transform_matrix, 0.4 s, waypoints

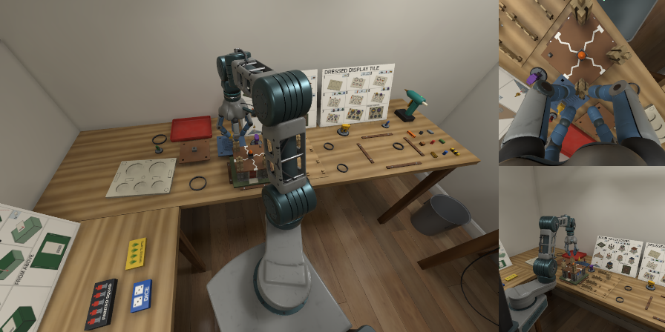R 582 -104 188, 0 0 -100, 30 95 0, 38, tips 0 -29 157, 29 0 157, 0 28 157, -29 0 158. Base. Camera 9 128 706, 57 -30 -76, -46 -89 0
matrix: -0.952 0.305 0.000 0.582 0.305 0.952 0.000 -0.104 0.000 0.000 -1.000 0.188; gripper: 0.038; thumb: 0.000 -0.029 0.157; index: 0.029 0.000 0.157; middle: 0.000 0.028 0.157; ring: -0.029 0.000 0.158
base: 0.000 0.000 0.000

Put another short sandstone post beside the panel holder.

matrix: -0.955 0.297 0.000 0.582 0.297 0.955 0.001 -0.105 0.000 0.000 -1.000 0.151; gripper: 0.030; thumb: 0.000 -0.023 0.157; index: 0.023 0.000 0.157; middle: 0.000 0.024 0.158; ring: -0.024 0.000 0.158
